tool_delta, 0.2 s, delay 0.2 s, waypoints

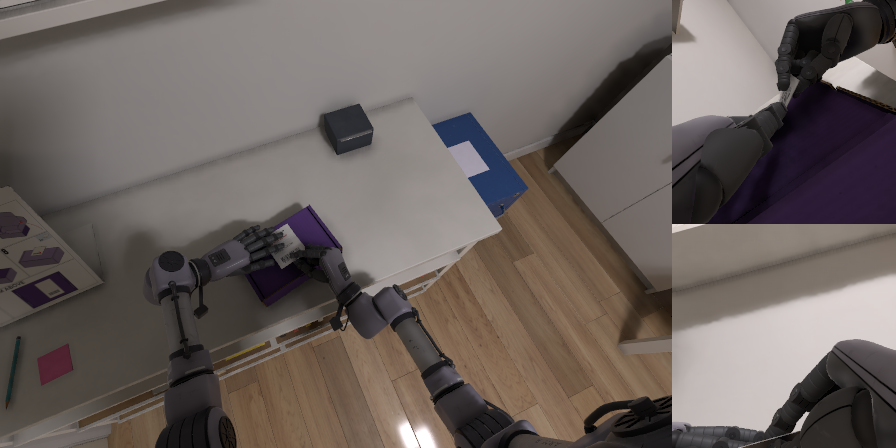R -95 744 256, -90 28 34, 9 -64 76, 0, tips 15 41 124, 21 51 125, 5 44 66, -12 42 58, -27 39 54. L -208 807 253, 28 94 20, -76 34 -55, 29, tips 56 -104 74, 30 -142 99, 5 -153 102, -20 -145 97, -44 -122 85. Base. Camera 1662, 0 91 42, 100 0 0

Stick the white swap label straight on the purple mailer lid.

R500500500500500500501t502505499i500497499m500500500r500500500l500500499 L500507524500499500499t500500500i500498497m500500500r500500500 B500501500
